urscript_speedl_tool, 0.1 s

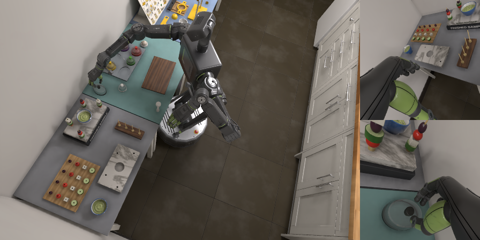R -404 1506 932, 2 100 0, -78 1 -62, 28, tips 15 25 124, 23 68 125, 7 68 126, -10 40 66, -21 39 60. L 139 1207 557, 0 100 1, 86 0 50, 96, tips 15 12 123, 21 -106 124, 4 -106 125, -13 -107 122, -28 -104 102. Base. Camera 1593, 11 91 41, 99 -12 0

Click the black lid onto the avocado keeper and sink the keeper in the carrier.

speedl(in_tool([0.005, 0.002, 0.022, -0.04, 0.01, 0.00]), a=5) # right
rq_move(181) # right
set_thumb([0.000, 0.000, 0.000]) # right
set_index([0.000, 0.000, 0.000]) # right
set_middle([0.000, 0.000, 0.000]) # right
set_ring([0.000, 0.000, 0.000]) # right
set_little([0.000, 0.000, 0.000]) # right
speedl(in_tool([0.000, 0.000, 0.000, 0.00, 0.00, 0.00]), a=5) # left
rq_move(0) # left
set_thumb([0.000, 0.000, 0.000]) # left
set_index([0.000, 0.000, 0.000]) # left
set_middle([0.000, 0.000, 0.000]) # left
set_ring([0.000, 0.000, 0.000]) # left
set_little([0.000, 0.000, 0.000]) # left
set_base([0.000, 0.000, 0.00])
